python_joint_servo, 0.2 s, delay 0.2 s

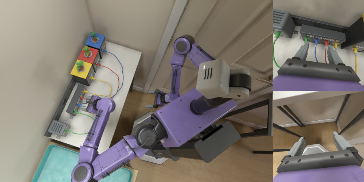R joints 99 -10 33 132 -18 80 114, 263 27 819, 47 48 -74, 72 -70 0, 94. L joints 108 98 48 141 -8 96 70, 413 418 955, 55 48 -69, 66 -75 1, 63. Torso joints 795. Base. Camera 70 362 1967, 24 -24 -94, -52 -85 8
right.servo_j([1.732, -0.176, 0.568, 2.309, -0.307, 1.390, 1.986])
right.gripper.move(0.094)
left.servo_j([1.878, 1.704, 0.831, 2.469, -0.137, 1.670, 1.228])
left.gripper.move(0.063)
torso.move(0.795)
base.move(0.000, 0.000, 0.000)

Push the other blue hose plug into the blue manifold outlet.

right.servo_j([1.737, -0.175, 0.571, 2.314, -0.304, 1.391, 1.985])
left.servo_j([1.981, 1.375, 0.958, 2.451, 0.216, 1.916, 1.286])
left.gripper.move(0.075)
torso.move(0.794)
